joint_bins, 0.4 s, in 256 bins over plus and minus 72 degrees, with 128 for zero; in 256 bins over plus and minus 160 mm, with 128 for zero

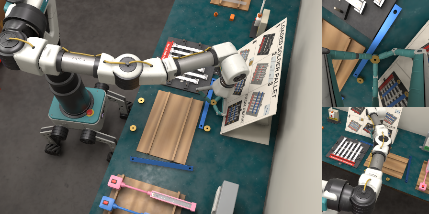R joints 88 6 -88 34 90 -95 35, 738 -127 -2, -19 0 -98, 98 -11 -19, 20, tips 0 -16 165, 14 8 166, -14 8 167. Torso joints 284. Base. Camera 674 -792 1253, -10 45 -89, 99 15 -4

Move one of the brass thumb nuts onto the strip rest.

128 152 130 179 130 126 155 7 128 128 128 128 128 128 128 128 128 128 128 128 128
